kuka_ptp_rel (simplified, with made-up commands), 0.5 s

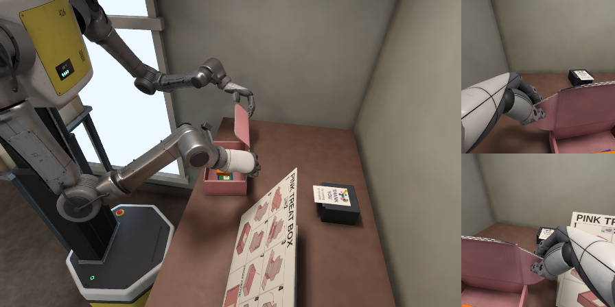R joints 15 12 -15 106 17 -64 45, 660 -137 963, 16 53 -83, 98 -17 8, 0, tips 17 42 134, 25 57 135, 7 56 135, -11 56 132. L joints 16 23 -22 107 21 -59 54, 658 162 964, 16 -52 -84, -98 -16 -8, 0, tips 17 -43 135, 25 -57 135, 7 -57 136, -12 -56 132. Torso joints 866. Base. Camera 631 -760 1551, -3 76 -65, 100 3 -1

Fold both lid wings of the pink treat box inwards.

R: PTP_REL {A1 -1.99, A2 -3.54, A3 -6.15, A4 1.29, A5 -21.22, A6 -5.80, A7 23.43}
R: SET_index({index_x 0.7, index_y 1.0, index_z 0.3})
L: PTP_REL {A1 -2.91, A2 -9.85, A3 -0.02, A4 1.73, A5 -21.52, A6 -9.85, A7 15.72}
L: SET_thumb({thumb_x -1.3, thumb_y 0.2, thumb_z 0.2})
L: SET_index({index_x -0.6, index_y -1.0, index_z -0.2})
